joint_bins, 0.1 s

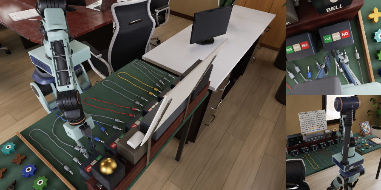R joints 24 49 -8 90 20 33 -43, 557 -273 56, 18 -1 -98, -2 -100 1, 23. Torso joints 384. Base. Camera 1016 -535 833, -43 60 -67, 79 61 3

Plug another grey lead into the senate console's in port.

124 122 128 134 127 128 129 42 129 128 128 128
